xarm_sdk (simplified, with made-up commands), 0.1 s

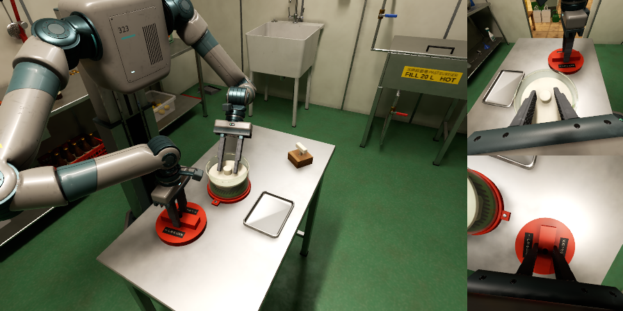R 451 -266 35, 0 0 -100, 24 -97 0, 36. L 485 -49 91, 24 -67 -70, -94 -35 1, 46. Camera 919 -607 700, -46 64 -62, 83 56 -5
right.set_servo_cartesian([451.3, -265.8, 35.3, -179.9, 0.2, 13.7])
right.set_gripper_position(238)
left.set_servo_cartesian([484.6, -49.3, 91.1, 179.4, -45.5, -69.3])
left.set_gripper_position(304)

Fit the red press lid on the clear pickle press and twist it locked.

right.set_servo_cartesian([451.5, -261.6, 77.2, -180.2, 0.0, 15.7])
right.set_gripper_position(184)
left.set_servo_cartesian([483.5, -46.5, 104.1, 179.5, -45.5, -69.4])
